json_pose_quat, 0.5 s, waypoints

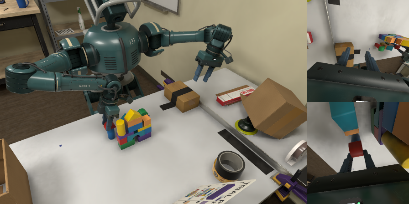R 334 -190 88, 0 -25 -97, 100 0 0, 33. L 431 242 241, -6 -30 -95, -17 -94 31, 45. Base. Camera 999 -353 744, -67 41 -63, 52 85 0
{"right": {"position": [0.334, -0.190, 0.088], "rotation": [0.090, 0.701, 0.702, -0.090], "gripper": 0.033}, "left": {"position": [0.431, 0.242, 0.241], "rotation": [0.154, 0.984, -0.089, -0.015], "gripper": 0.045}, "base": [0.000, 0.000, 0.000]}

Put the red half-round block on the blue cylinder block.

{"right": {"position": [0.334, -0.190, 0.087], "rotation": [0.090, 0.701, 0.702, -0.089], "gripper": 0.046}}
